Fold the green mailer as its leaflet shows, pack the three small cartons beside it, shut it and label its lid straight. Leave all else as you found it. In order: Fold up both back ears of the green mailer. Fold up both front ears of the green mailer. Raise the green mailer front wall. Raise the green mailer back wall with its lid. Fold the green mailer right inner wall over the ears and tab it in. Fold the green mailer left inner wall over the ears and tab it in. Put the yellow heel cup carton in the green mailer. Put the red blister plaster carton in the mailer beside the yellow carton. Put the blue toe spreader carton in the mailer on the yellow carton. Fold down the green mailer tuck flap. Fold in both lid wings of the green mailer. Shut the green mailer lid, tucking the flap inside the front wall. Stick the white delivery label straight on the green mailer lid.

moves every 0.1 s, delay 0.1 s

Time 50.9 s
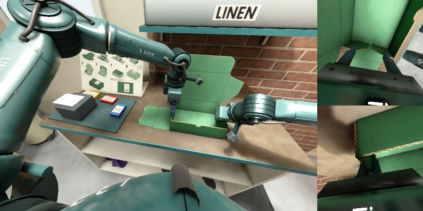C542 R570594332508584554402498518011e626529261 L517583338502600503481503402079e449506315 E510542

hold
R509506501
R509510501
R509515501
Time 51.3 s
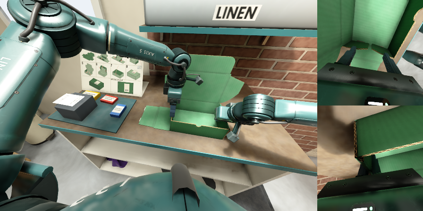C542 R570594332509584554402499518011e626529261 L517583338502600503481503402079e449506315 E510542

R509520500
R509522499
R508523498
R508525497
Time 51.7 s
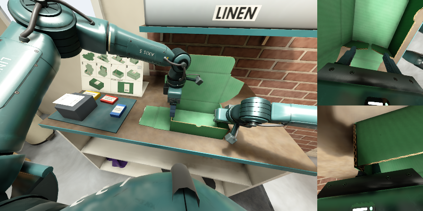C542 R570597333509583555402499518011e626531262 L518583339502600503481503402079e449506316 E510542

R508524498
hold
hold
hold
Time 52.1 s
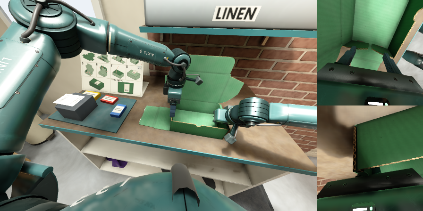C542 R570598333509584553402500518010e626531263 L518583339502600503481503402079e449506316 E510542

hold
hold
R509514501502501499495 L500499498
R509507502502501499495 L498484498501503501490
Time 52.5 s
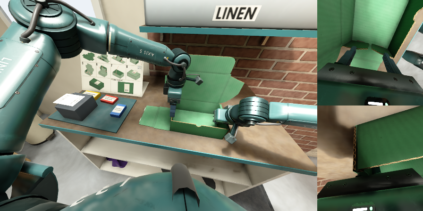C542 R570598332509585552402500518010e626531263 L518583339502600503481503402079e449506316 E510542

R509506503503501499490 L485480501501519500500e480490496
L469486505500536498478e463497498
L459497506499545498500
R504506502 L457503506499547499485
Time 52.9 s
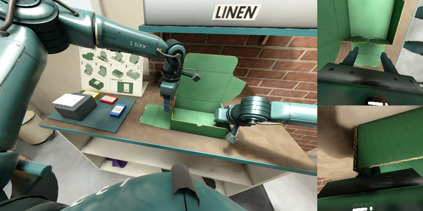C542 R571597332510585552402500518010e626530262 L508577339503600502449503414057e435505314 E510542

L456508508499548500500
L454514510499548500489
L453523512500547502500e465519496
L453528514501545503494e472518496
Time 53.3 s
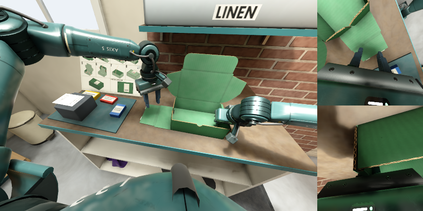C542 R571597332510585552402500518009e626530261 L489581342504600499406503466038e418513313 E510542

L459528514501540503500e475517495
L466524512501533503500e481515496
L480515507501520502500
L493506503
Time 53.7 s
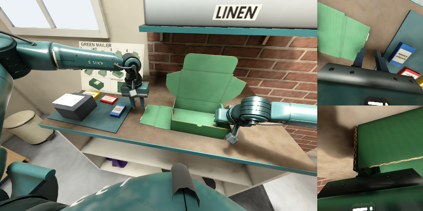C542 R571598332510585552402500518009e626530261 L473591347499600500402499518032e410519311 E510542

hold
hold
L500500500500500500500
L501502501
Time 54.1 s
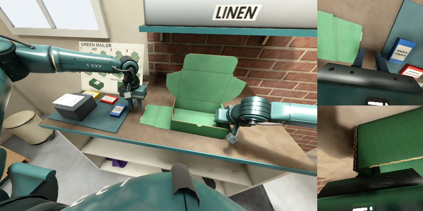C542 R571598332510585552402500518009e626530262 L472592348499600500402499520032e410519311 E510542

L503512504
L506521506500501500500
L506524505
L505519502
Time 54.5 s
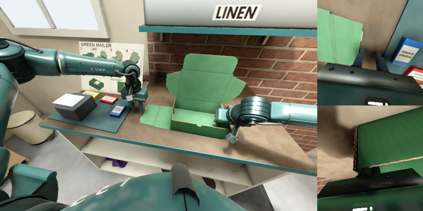C542 R571598332510585551402500518009e626530261 L474598349499600500402499521032e412522313 E510542

L505511500
L507504499
L509503499
L510502499499500499500
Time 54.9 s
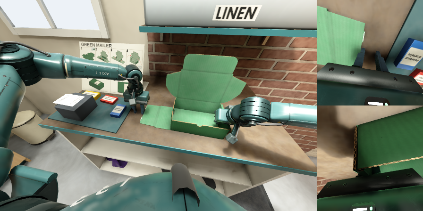C542 R571598332510585552402500518009e626530262 L476600349499600501402499521030e414523314 E510542

L508499499499500496500
L507494499498501493500
L507489498497501488500
L508486498497500484500
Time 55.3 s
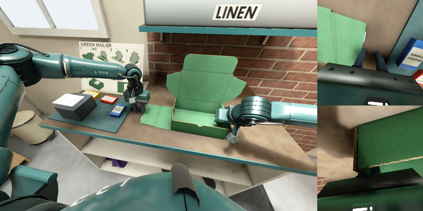C542 R572598332510585551402501519009e626530261 L477598349507600498403507521030e411524313 E510542

L510486498496500482500
L513486497496500483500e485504492
L519489496496500485500
L524493494497500488500
